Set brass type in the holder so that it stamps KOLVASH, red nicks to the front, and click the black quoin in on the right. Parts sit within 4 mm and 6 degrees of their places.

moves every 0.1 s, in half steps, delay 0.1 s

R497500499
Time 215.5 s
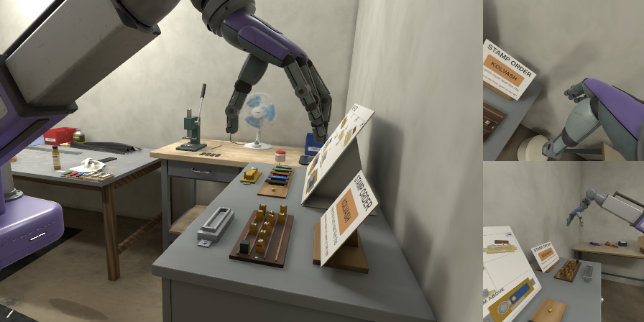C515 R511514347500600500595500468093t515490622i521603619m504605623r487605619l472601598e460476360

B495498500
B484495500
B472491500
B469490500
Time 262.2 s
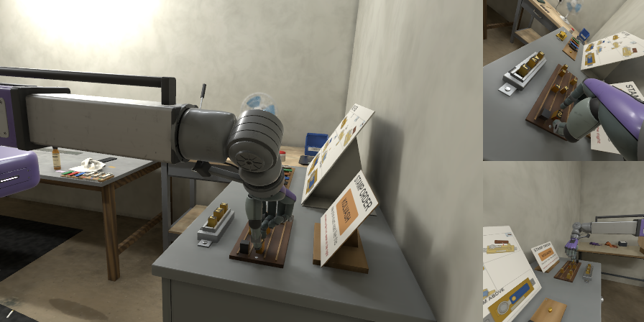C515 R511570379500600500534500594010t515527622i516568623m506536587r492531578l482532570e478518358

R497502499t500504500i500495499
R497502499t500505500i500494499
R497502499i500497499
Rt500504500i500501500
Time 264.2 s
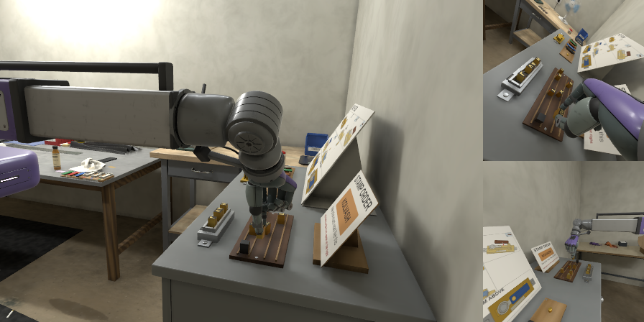C515 R511563379500600500536500593000t515538621i516564622m507532574r492528567l483530558e477512359

R464500555500568500500
R455500566500582500500
R451500572500590500500m500500498r500501498l501500500
R451500572499592498500
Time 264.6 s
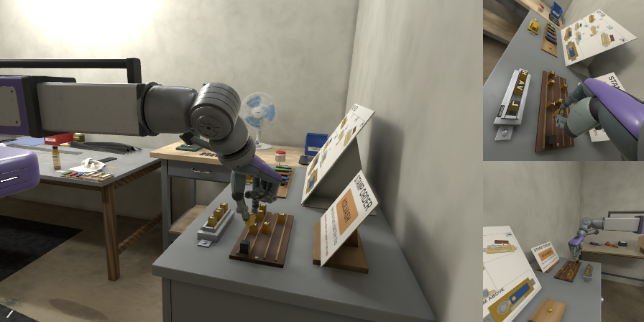C515 R505562389499600500573501569000t515538621i516564622m507532572r492528565l483531557e460511373

R451498574499592498500
R453498573499590496500
R459498565499580496500
R466500554499566498500
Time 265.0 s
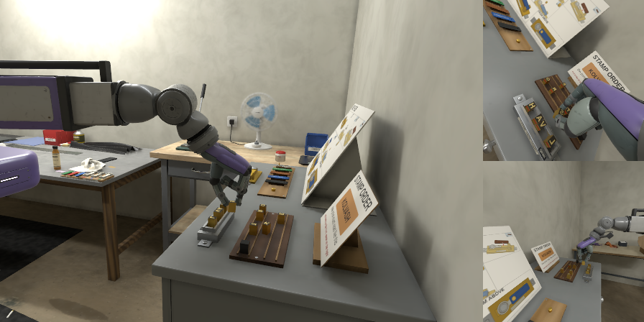C515 R495562404500600500600500510000t515538621i516564622m507532570r492529565l483531557e440511399

R476500534499544498500
R487500517500522500500
R494500506500508500500
R498502501
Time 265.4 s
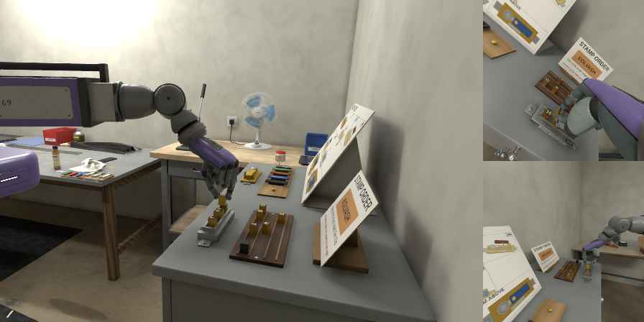C515 R490561412501600500597499476000t515538621i516564622m507532570r492529565l484531557e435512412

hold
R497500499
hold
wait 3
R497502497500496500500
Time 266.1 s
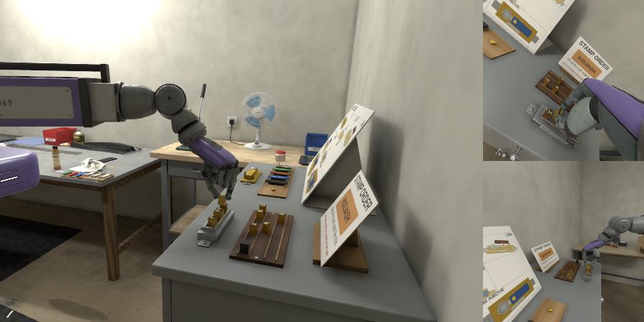C515 R490562412501600500597499475000t515538621i516564622m507532570r492529565l484531557e435512413

R497504497499494498500
R497508497
R497510499
R497512499
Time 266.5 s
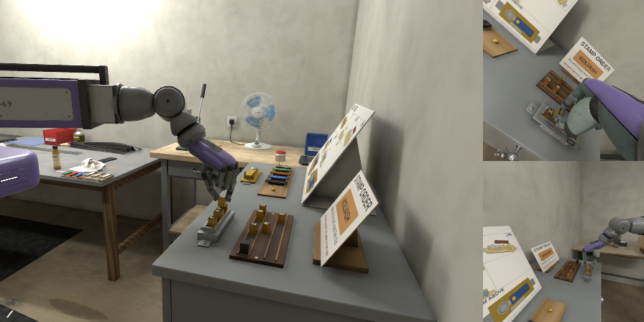C515 R490563412501600499598498478000t515538621i516564622m507532570r492529565l484531557e434513412

R497510499
R497510499
R498510501
R498512501
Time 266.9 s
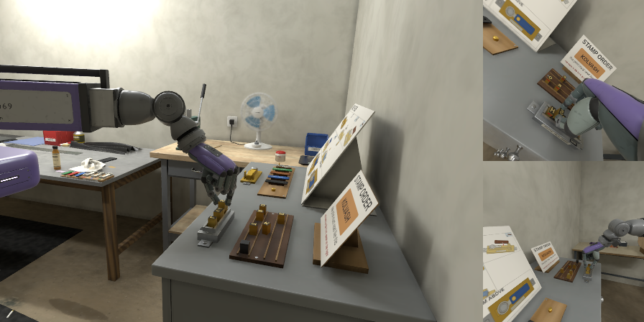C515 R490565412502600499597498478000t515538621i516564622m507532570r492529565l484531557e434515412

R499512503
R499510503
R498506501
hold
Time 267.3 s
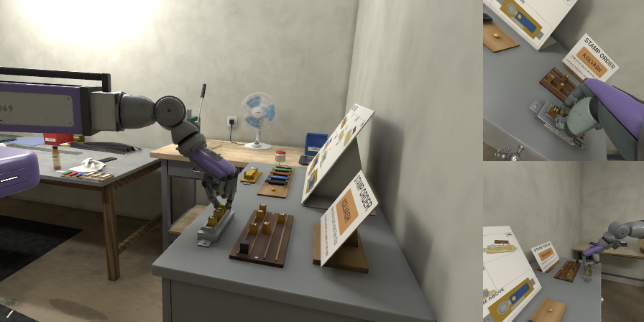C515 R491568413502600499597498478000t515538621i516564622m507532570r492529565l484531557e435517413

R497500499
hold
hold
R497502499t500506498i501493499
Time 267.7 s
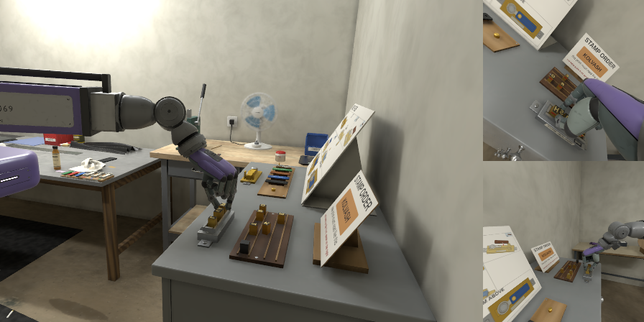C515 R491568413502600499597498478000t515538621i516564622m507532570r492529565l484531557e435517413

Rt500502500i500498500r500500499
R497502499t500499500i500501500r500500501
Rr499500500
Rt500499500i500501500r500500499
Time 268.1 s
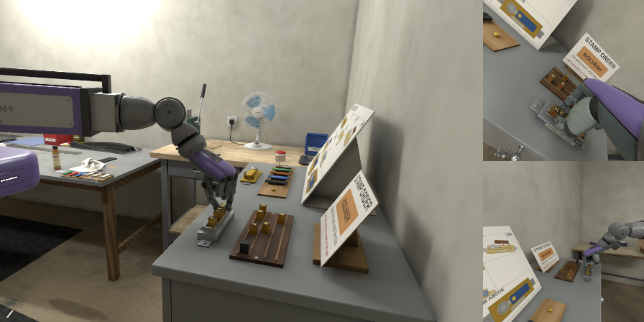C515 R491568413502600499597498478000t515536621i515565623m507532570r493529565l484531557e435517413

Ri500501500r500500499
Rt500497500i500504500
R498498501t500490500i500507500m500500505r500500503l500500505
R498486501t500488500i499507500m500502511r499499505l499500505
R498474501m500503508r499502508l499501509
